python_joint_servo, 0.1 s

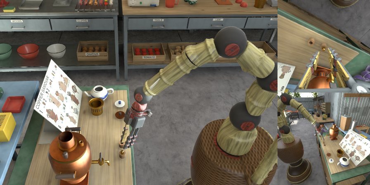R joints 4 -10 56 93 30 29 -67, 555 33 114, 26 22 -94, -63 78 1, 32. Torso joints 151. Camera 458 771 1072, 4 -76 -65, -100 -8 3
arm.servo_j([0.066, -0.167, 0.981, 1.627, 0.518, 0.504, -1.172])
arm.gripper.move(0.032)
torso.move(0.151)

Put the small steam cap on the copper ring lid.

arm.servo_j([0.066, -0.166, 0.989, 1.625, 0.523, 0.499, -1.189])
